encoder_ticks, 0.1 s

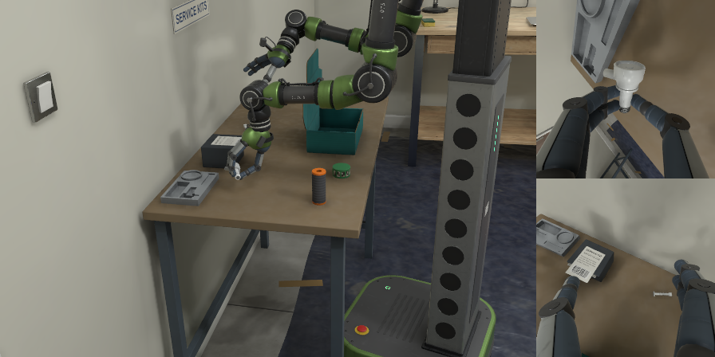R joints -9 9 94 48 -88 40, 612 -12 1045, 64 38 -67, 66 -72 21, 126, tips 0 -75 146, 12 74 147, -12 74 147. L joints 8 -3 88 0 -91 39, 477 332 871, 36 45 -82, -58 -57 -58, 11, tips 0 14 145, 12 -14 147, -12 -14 147. Torso joints 794. Base. Camera -398 1660 1596, 46 -78 -43, -87 -48 -4
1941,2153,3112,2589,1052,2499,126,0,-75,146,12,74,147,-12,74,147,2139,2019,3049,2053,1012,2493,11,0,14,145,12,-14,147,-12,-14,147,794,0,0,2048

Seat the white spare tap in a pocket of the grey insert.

1941,2154,3111,2589,1052,2499,126,0,-75,146,12,74,147,-12,74,147,2142,2029,3040,2068,1015,2534,0,0,2,141,12,-1,142,-12,-2,142,794,0,0,2048
